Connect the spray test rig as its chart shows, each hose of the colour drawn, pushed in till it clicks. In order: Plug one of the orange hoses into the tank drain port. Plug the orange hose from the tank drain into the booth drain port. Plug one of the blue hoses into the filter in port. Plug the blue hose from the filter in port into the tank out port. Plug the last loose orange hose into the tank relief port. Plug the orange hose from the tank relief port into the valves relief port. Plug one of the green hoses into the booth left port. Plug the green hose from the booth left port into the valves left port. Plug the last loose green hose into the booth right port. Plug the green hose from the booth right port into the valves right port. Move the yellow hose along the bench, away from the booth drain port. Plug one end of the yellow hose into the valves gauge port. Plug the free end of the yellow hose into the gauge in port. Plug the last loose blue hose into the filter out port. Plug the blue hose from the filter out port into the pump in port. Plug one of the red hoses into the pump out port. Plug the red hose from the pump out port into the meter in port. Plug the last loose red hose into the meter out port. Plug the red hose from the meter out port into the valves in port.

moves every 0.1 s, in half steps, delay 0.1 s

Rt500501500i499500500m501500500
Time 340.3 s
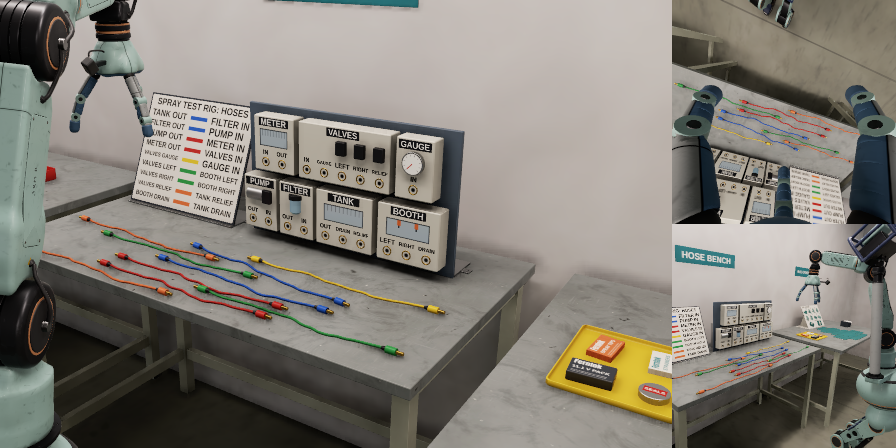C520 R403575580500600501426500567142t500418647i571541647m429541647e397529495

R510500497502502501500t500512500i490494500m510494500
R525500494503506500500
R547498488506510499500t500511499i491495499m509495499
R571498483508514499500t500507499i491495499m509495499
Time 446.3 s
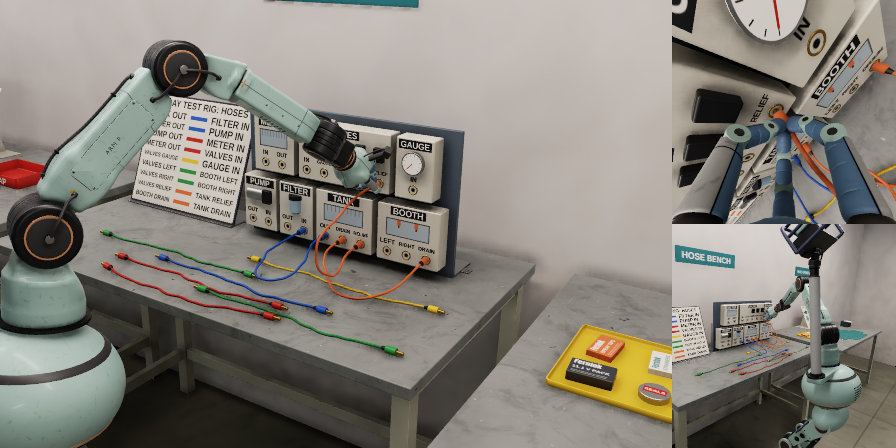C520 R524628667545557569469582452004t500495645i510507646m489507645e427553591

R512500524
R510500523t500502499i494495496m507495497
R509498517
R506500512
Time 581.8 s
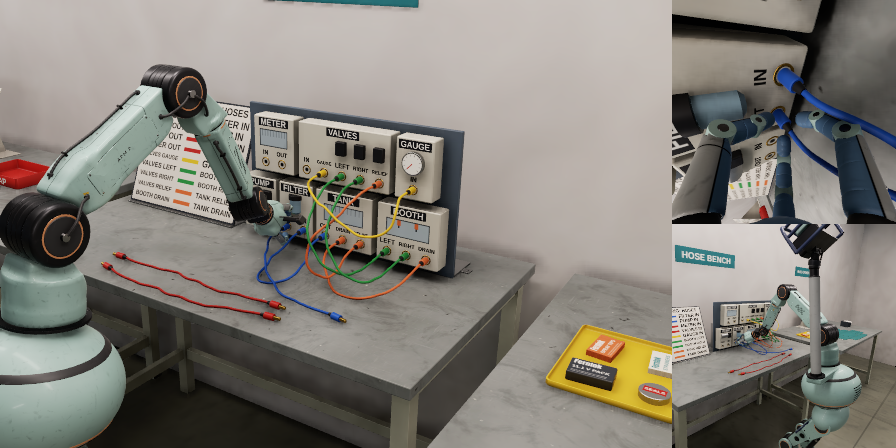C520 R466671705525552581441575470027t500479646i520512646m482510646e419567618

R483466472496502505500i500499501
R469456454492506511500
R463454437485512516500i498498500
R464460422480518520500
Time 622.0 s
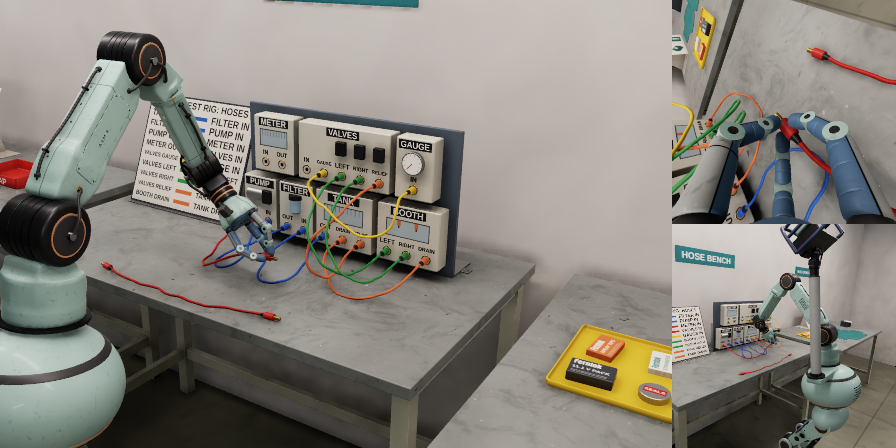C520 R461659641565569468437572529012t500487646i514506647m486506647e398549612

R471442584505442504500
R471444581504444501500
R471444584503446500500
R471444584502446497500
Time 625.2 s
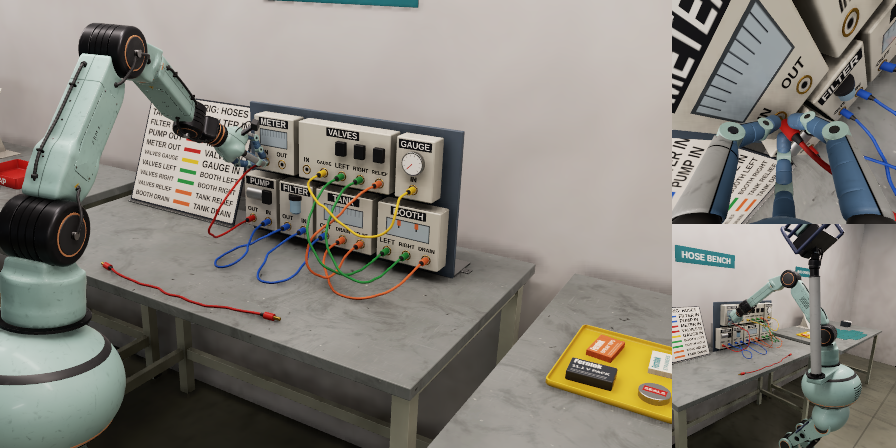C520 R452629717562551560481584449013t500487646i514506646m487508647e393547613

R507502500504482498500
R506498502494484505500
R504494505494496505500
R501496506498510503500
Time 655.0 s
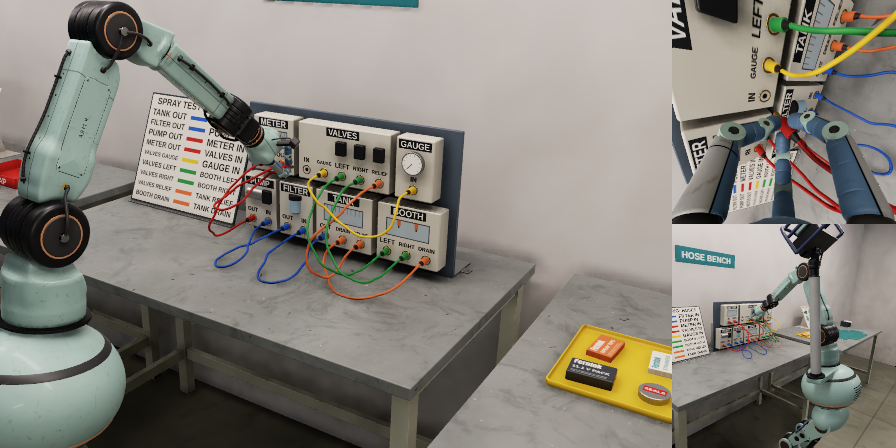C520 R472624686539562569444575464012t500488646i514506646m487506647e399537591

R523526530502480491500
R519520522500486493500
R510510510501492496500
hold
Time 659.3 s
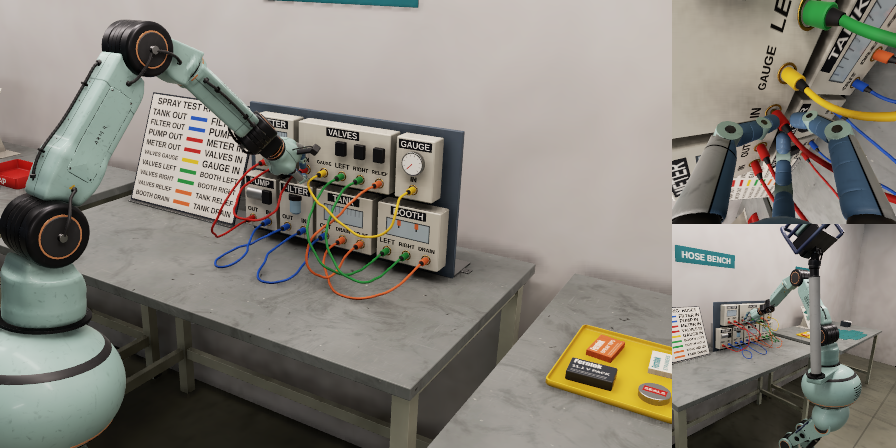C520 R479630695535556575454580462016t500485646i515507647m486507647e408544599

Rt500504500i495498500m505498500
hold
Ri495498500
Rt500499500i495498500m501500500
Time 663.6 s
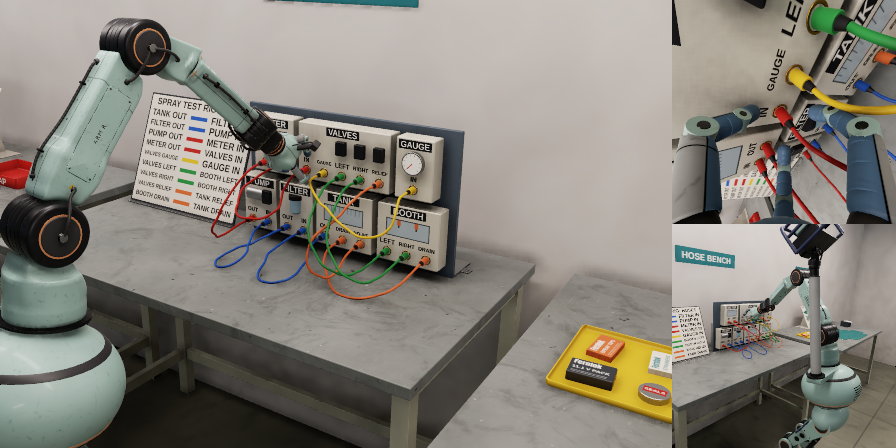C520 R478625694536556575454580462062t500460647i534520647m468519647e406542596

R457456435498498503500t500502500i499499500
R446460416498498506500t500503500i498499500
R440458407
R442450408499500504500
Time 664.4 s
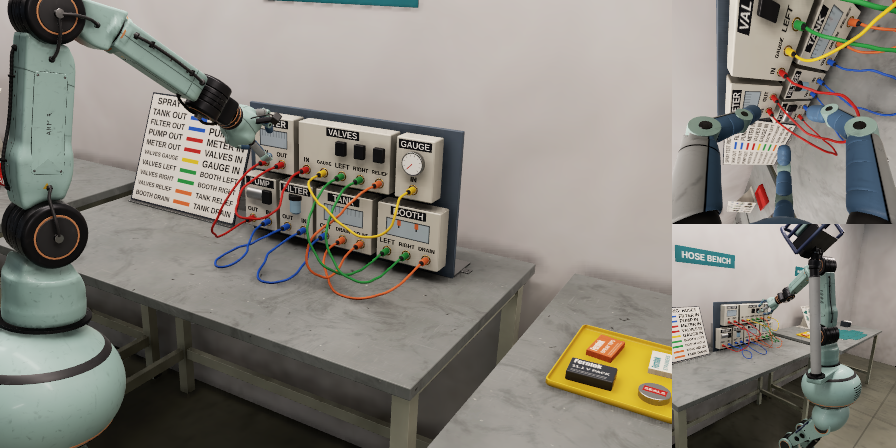C520 R455601659534555576454581462059t500462647i533519647m468519647e374526564

R455460431
R469484451497502500500
R482498474
R493502490497500500500
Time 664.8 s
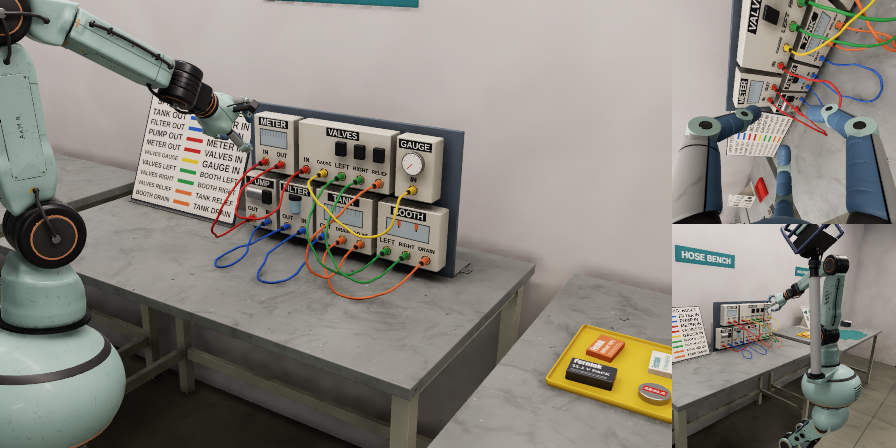C520 R447595648535555576454581462059t500462647i533519647m468519647e361526555

R500502497
hold
hold
hold
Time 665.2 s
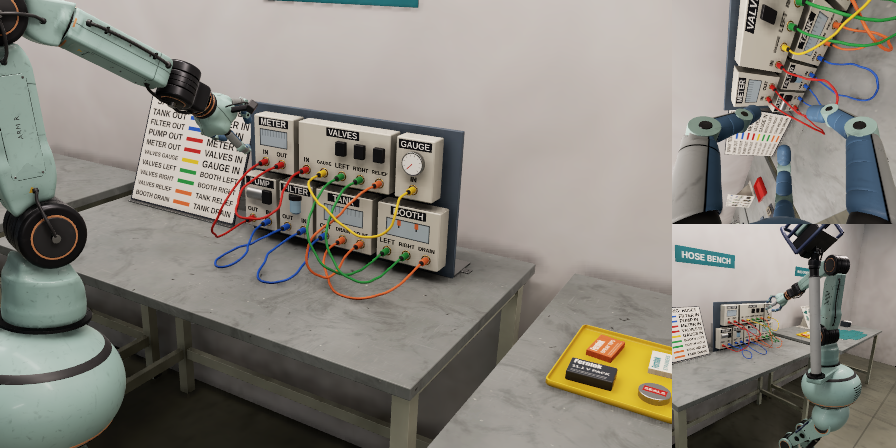C520 R447596647535556575455580461059t500462647i533519647m468519647e361526555

hold
hold
hold
hold
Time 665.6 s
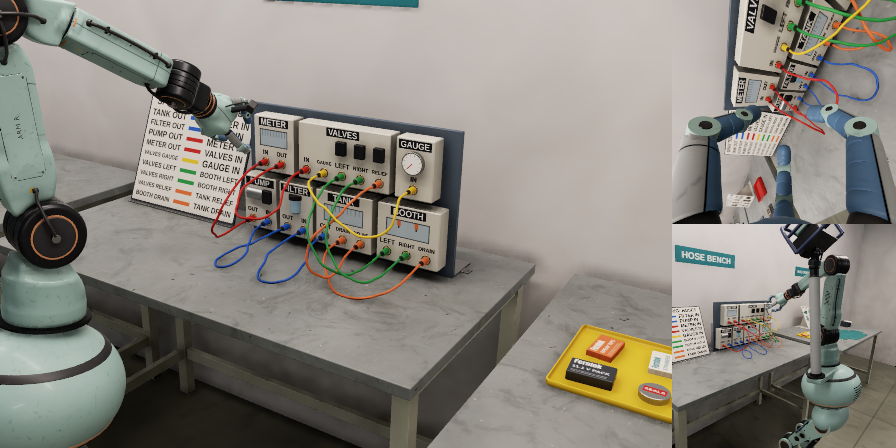C520 R447596647535556575455580461059t500462647i533519647m468519647e361526555

hold
hold
hold
hold
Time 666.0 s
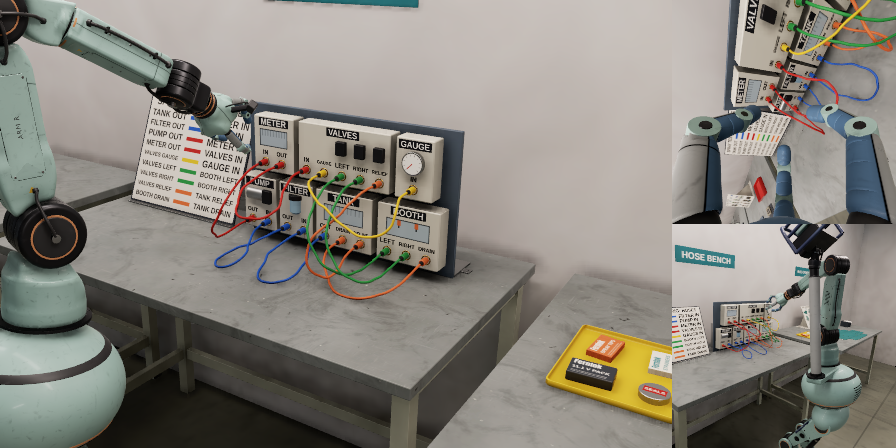C520 R447596647535556575455580461059t500462647i533519647m468519647e361526555

done
